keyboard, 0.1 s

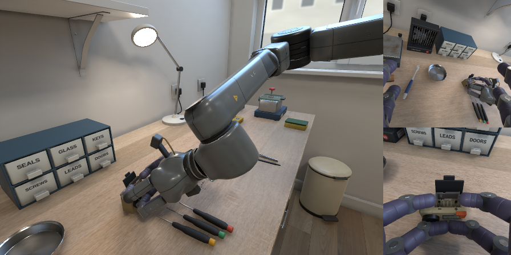R -130 318 387, -74 59 32, 36 -6 93, 29, tips 22 -23 157, 22 25 156, -22 9 156, -22 -7 156. L -197 34 33, -43 48 77, 67 -40 62, 151, tips 22 88 176, 22 -88 176, -22 -88 176, -22 88 176. Camera 356, 0 37 93, 100 1 0

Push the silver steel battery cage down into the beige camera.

R> z3 thumb 0 -2 0 index 0 2 0 middle 0 2 0 ring 0 -2 0
